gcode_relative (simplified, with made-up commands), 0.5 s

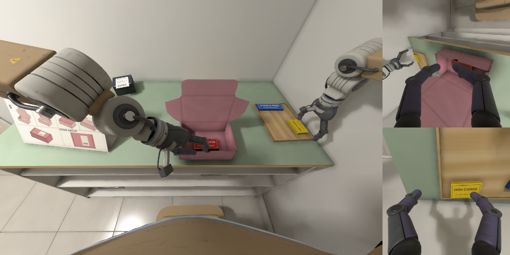R 445 -532 83, 0 -18 -98, 100 -1 0, 101, tips 0 -60 146, 0 58 146. L 288 -26 183, 14 -62 -77, 5 78 -62, 24, tips 0 21 146, 0 -20 147. Base. Head -2 51. Camera 99 2 524, 63 -2 -78, -3 -100 0

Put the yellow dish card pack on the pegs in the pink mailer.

T1 G91 G1 X1.9 Y-5.4 Z-3.6 A0.3 B0.1 C0.0 S101.9
T2 G91 G1 X1.4 Y-5.7 Z-0.5 A0.4 B0.1 C0.0 S24.1
M100 (base) 15.9 -66.5 5.1
